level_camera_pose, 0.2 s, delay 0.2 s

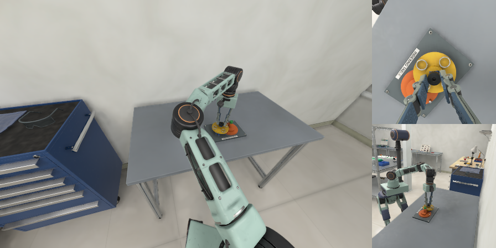R 216 487 568, 2 100 0, -92 2 39, 27. Base. Head 15 42. Camera 575, 0 66 75, 100 0 0
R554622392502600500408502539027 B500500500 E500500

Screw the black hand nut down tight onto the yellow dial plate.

R554622392502600500401502517042
